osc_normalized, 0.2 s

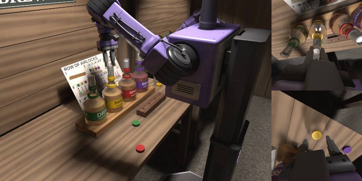R 460 -400 61, 0 1 -100, -79 -61 -1, 62. L 501 66 306, -17 8 -98, -42 -91 0, 24. Base. Camera -190 795 671, 52 -72 -46, -81 -58 -1

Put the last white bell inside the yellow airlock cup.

[0.006, -0.003, -0.093, 0.000, 0.000, 0.000, -0.33, 0.000, 0.000, 0.000, 0.000, 0.000, 0.000, 0.23, 0.000, 0.000, 0.000]
